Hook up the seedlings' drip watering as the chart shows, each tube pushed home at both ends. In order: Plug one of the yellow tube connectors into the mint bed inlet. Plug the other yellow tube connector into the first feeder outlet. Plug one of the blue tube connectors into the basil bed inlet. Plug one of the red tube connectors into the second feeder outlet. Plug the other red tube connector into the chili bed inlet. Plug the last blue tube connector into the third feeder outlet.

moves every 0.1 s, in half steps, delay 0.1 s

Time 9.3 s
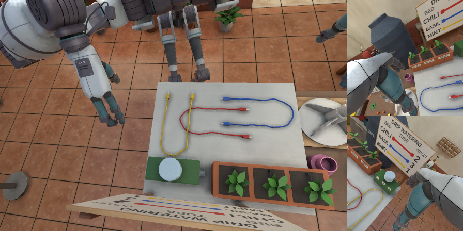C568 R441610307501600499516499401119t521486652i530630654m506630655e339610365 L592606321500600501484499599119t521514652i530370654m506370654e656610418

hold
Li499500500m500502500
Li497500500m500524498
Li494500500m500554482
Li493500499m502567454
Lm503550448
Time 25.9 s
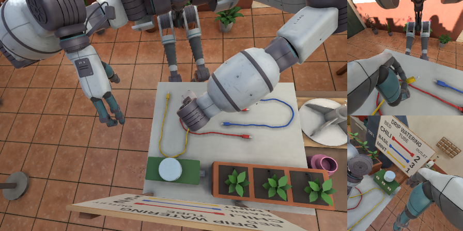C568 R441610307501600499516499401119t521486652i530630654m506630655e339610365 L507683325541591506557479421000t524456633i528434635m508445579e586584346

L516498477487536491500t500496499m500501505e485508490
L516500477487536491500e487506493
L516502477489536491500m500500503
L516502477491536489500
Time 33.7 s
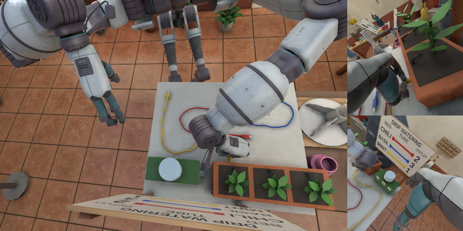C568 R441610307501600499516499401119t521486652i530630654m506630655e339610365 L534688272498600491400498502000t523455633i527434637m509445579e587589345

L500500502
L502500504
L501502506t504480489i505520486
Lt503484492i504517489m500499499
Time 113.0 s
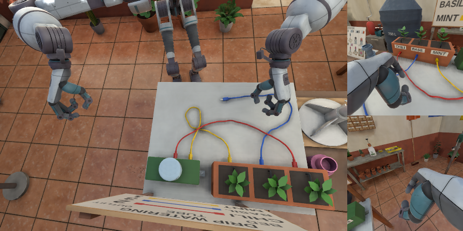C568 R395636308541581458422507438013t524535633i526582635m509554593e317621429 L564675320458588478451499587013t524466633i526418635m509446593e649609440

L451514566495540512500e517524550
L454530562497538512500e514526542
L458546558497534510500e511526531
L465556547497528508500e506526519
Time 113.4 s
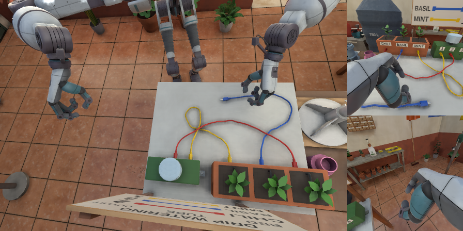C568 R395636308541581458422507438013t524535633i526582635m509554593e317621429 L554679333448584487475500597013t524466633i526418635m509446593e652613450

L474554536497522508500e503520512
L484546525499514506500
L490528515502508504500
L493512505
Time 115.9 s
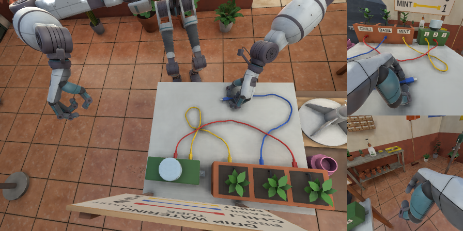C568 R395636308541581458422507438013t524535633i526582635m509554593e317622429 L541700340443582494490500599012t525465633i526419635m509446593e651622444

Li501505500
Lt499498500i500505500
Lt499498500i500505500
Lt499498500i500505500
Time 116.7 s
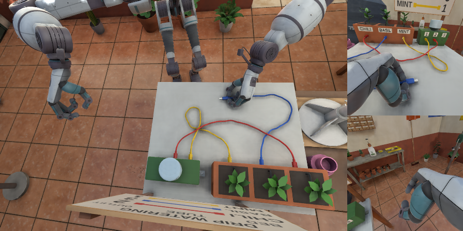C568 R395636308541581458422507438013t524535633i526582635m509554593e317622429 L541700340443582494490500599000t525459633i528431636m509446593e651622444

Lt499496498i500504497m500500498
Lt499494498i501506497m500500496
L500502500i501506497
Lt499493498m500500496
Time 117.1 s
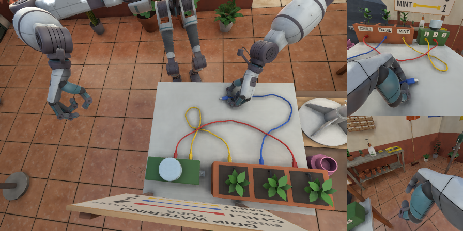C568 R395636308541581458422507438013t524535633i526582635m509554593e317622429 L541700340443582494490500599000t525459633i527431636m509446590e651622444

Li502507496m500500496
Lt500492497m500500496
hold
Lt500491496i501509495m500500496
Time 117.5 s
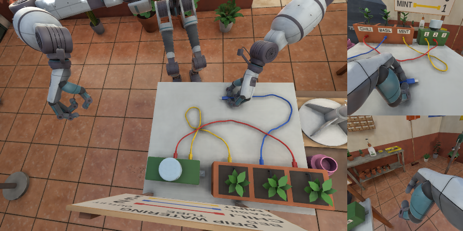C568 R395636308541581458422507438013t524535633i526582635m509554593e317622429 L541700340443582494490500599000t525459633i528431636m509446585e651622444

hold
Lt500490496i501510494m500500497
Li502511494m500499497
hold
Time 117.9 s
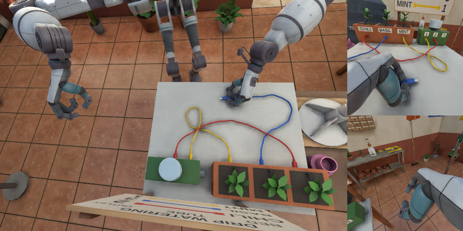C568 R395636308541581458422507438013t524535633i526582635m509554593e317622429 L541700340443582494490500599000t525459633i527431636m509446582e651622444

hold
hold
L502496498
L502488500
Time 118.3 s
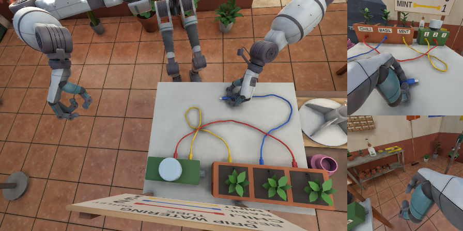C568 R395636308541581458422507438013t524535633i526582635m509554593e317622429 L541700340443582494490500599000t525459633i528431636m509445580e651622444

L500474500i501509495m500499499
L500464500t501494497i501507496
L500466500t501495498i501506497
L500476500
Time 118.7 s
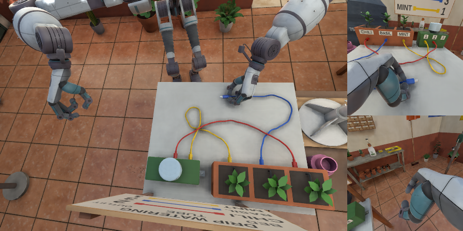C568 R395636308541581458422507438013t524535633i526582635m509554593e317622429 L541694340443582494489500599000t525459633i527431636m509444579e652620445

L500490500t500495498
hold
hold
L494494497500496500500
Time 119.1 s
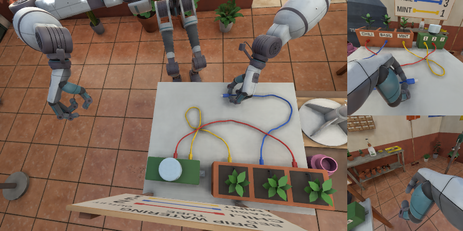C568 R395636308541581458422507438013t524535633i526582635m509554593e317622429 L541692340443582494489500599001t525459633i527431637m509444579e652619446

L487488493502490500500
L471480485504480498500
L458474478506472499500e480486440
L447470471508466499500t501494497i501507496e468478416
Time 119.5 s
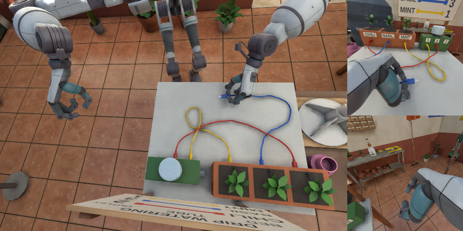C568 R395636308541581458422507438013t524535633i526582635m509554593e317621429 L537689338444582490480498598001t524459633i527431637m509444579e651619442

L439470466508464499500t501493497
L431478463510462499500t501492497i502508495
L424484458510462499500t501491496i502509494
L418494456510460499500t501490496i502510494e415480367
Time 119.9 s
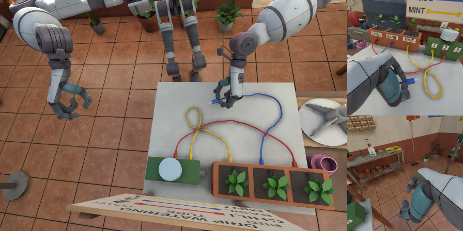C568 R395636308541581458422507438013t524535633i526582635m509554593e317622429 L525684330448583482456492589000t525458633i527431636m509444579e642615423

L414500453508460499500t501489495e397478365
L412502451510460499500
L410502451510462501500i502510495
L410506451510462503500
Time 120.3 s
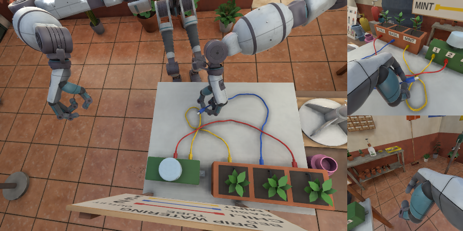C568 R395636308541581458422507438013t524535633i526582635m509554593e317621429 L509683320454585474433486573000t524457633i528433635m509444579e623612397

L412504451508462503500e375498403
L412504451508460503500e374498413
L412502451508460503500e373502423
L412504451508462505500
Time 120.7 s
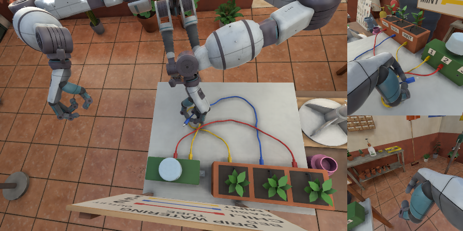C568 R395636308541581458422507438013t524535633i526582635m509554593e317621429 L491684310460585467416480551000t524458633i528433636m509444579e599612378

L412504451508462505500
L414502451507462507500
L415504449507462507500
L423506446505464507500
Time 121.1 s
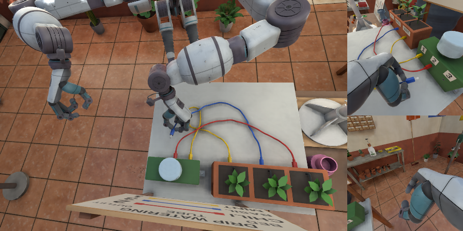C568 R395636308541581458422507438013t524535633i526582635m509554593e317621429 L474685300466586462407474525000t524458633i528433636m509444579e574615366

L435512445504466504500
L459516450502474504500
L480518456502484504500
L497516470500492502500
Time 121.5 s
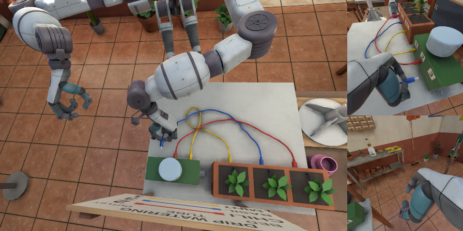C568 R395636308541581458422507438013t524535633i526582635m509554593e317621429 L462688289472586458405471504000t524458633i528433636m509444579e553620360

L500510480498496502500
Lt501490496i502509495
L500500498500498500500t501493497i501506497m500500499
Lt501494498i501505498
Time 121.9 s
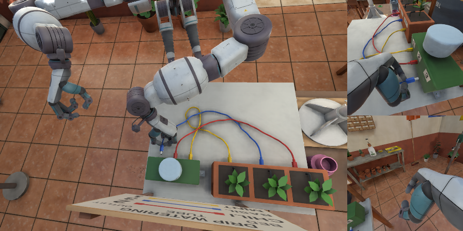C568 R395636308541581458422507438013t524535633i526582635m509554593e317621429 L462689285472586457405470501000t524458634i528433636m509444579e549622360

hold
hold
L500500496502502500500
L499500494508502499500
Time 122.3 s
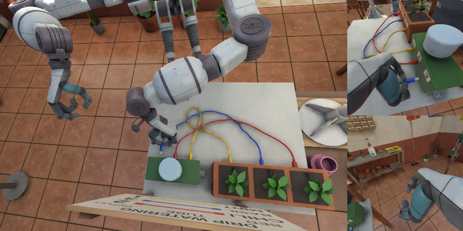C568 R395636308541581458422507438013t524535633i526582635m509554593e317621429 L462689285472586457405470501000t524458634i528433636m509444578e549622360

L497498492516504500500
L495498489520506498500
L497498486
L497500488506502499500
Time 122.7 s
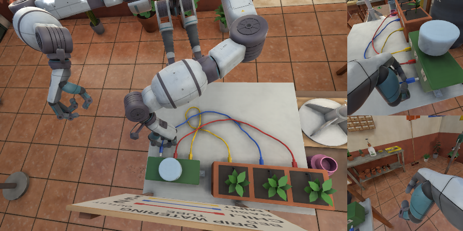C568 R395636308541581458422507438013t524535633i526582635m509554593e317621429 L461689284472591468404471501000t524458634i528433636m509444578e546622360

L501500490
L501500494
L501500494
L499500494
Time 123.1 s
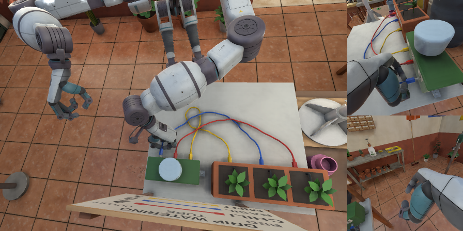C568 R395636308541581458422507438013t524535633i526582635m509554593e317621429 L461689282472591469404471500000t524458634i528433636m509444578e544622359

L497500492
L497500492
hold
L500500496t501493497i501507497m500500501
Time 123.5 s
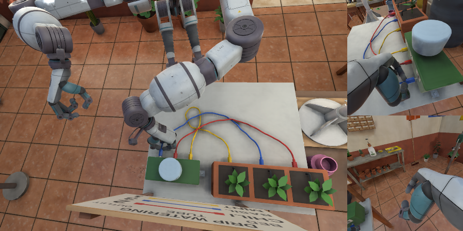C568 R395636308541581458422507438013t524535633i526582635m509554593e317621429 L461689281472591469404471501000t524457634i528433636m509444578e543622359

Lt501492496i501508496
Lt501491496
L500500496t502488494i502511493
L501502492t503482490i503517489m500501501
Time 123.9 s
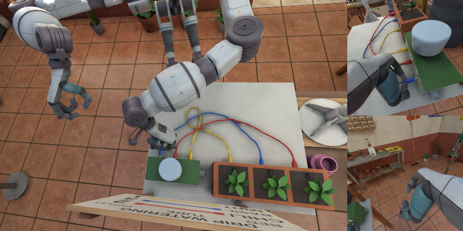C568 R395636308541581458422507438013t524535633i526582635m509554593e317621429 L461689281472591469404471501000t523457634i528433636m509444579e543622359

L499502488t504478487i504521486
L497502486
L497502486t504477487m500500499
L500502484
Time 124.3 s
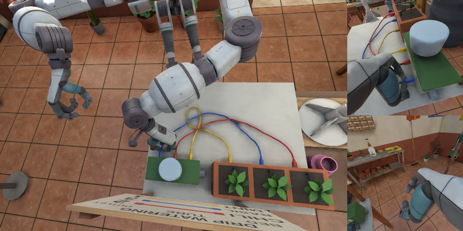C568 R395636308541581458422507438013t524535633i526582635m509554593e317621429 L461689279472591469404471501000t523457634i528433636m509445580e542623359

L500502482
L498502480
hold
L499504486
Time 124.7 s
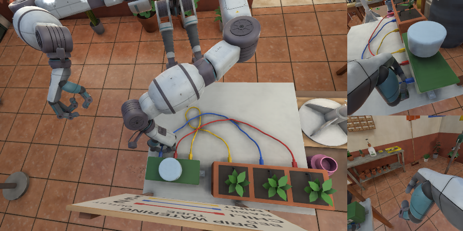C568 R395635309541581458422507438013t524535633i526582635m509554593e317621429 L460689278472591469404471500000t522456634i527433636m509445579e541623359

hold
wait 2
L499502490
L501502494
L500502500500500500500
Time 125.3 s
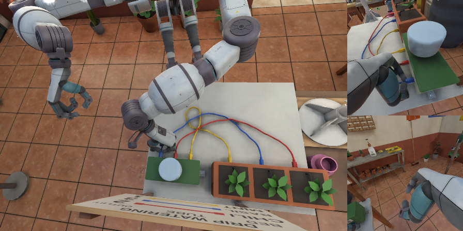C568 R395635309541581458422507438013t524535633i526582635m509554593e317621429 L460689278472591469404471500000t522456634i527433636m509445579e541623359

L502500504
hold
hold
hold
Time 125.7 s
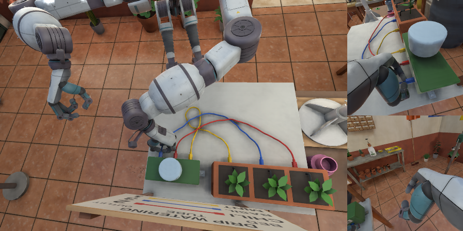C568 R395636308541581458422507438013t524535633i526582635m509554593e317621429 L461689278472591469404471500000t523456634i528433636m509445579e542622359

L500500500t504480489i504518488m500500501
L500500498t502491494i501505494m500501506
Lt502504499i499490498m500502510
Lt501509501i498485500m500500508
L502494504t502511502i498484501m499499508
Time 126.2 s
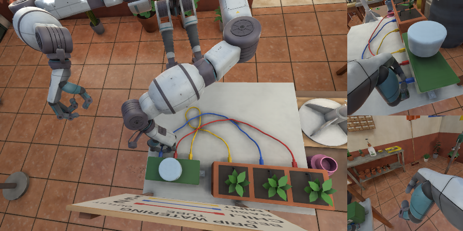C568 R395636308541581458422507438013t524535633i526582635m509554593e317621429 L460689278472591469404471500000t523456633i528432634m509446584e541623359

L503488510t500509500i498487501m499499506
L502474516t500502499i499492500
L504462524
L504448545i500502500
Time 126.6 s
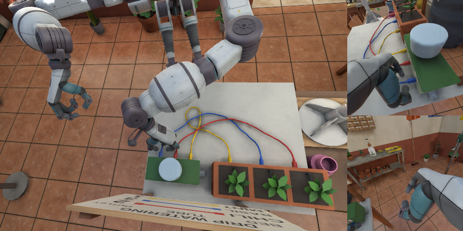C568 R395636308541581458422507438013t524535633i526582635m509554593e317621429 L461686280472591468404471500017t524466633i525414635m508445593e544620359

L504442561i500504500
L506438567i500505500
L506440567i500503500e533442511
L506444565e529426515
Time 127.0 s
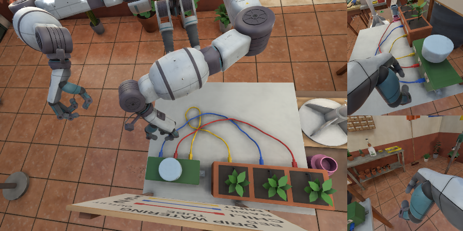C568 R395636308541581458422507438013t524535633i526582635m509554593e317621429 L462674292472591468404471501014t524466633i526417635m508445593e551611361

Re500500502 L504442561e520416518
L505448557e518422520
L505456549e515444515
L503470534e509472509
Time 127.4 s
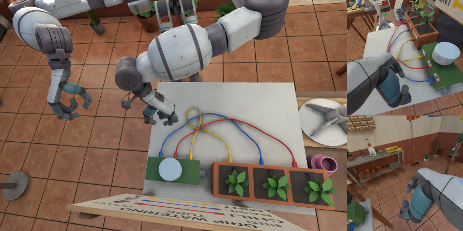C568 R395636308541581458422507438013t524535633i526582635m509554593e317621429 L463664303472590467404471501013t524465633i526418635m508445593e554599364

L502482520e504486504
L501492508
hold
hold
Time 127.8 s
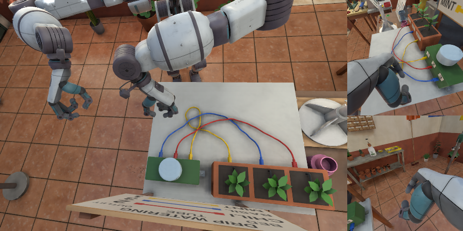C568 R395636308541581458422507438013t524535633i526582635m509554593e317621429 L464659308472591468404471500013t524465633i526418635m508445593e556594365

hold
hold
hold
hold
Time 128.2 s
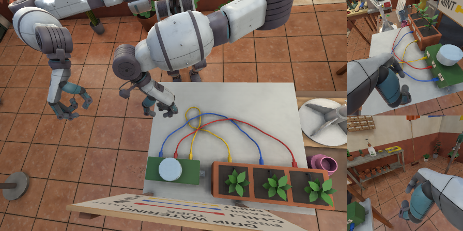C568 R395636308541581458422507438013t524535633i526582635m509554593e317621429 L464659308472591469404471500013t524465633i526418635m508445593e556594365

hold
hold
hold
hold
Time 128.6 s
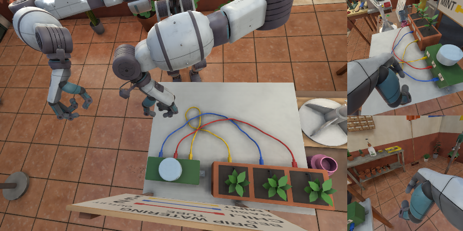C568 R395636308541581458422507438013t524535633i526582635m509554593e317621429 L464659308472591469404471500013t524465633i526418635m508445593e556594365

done
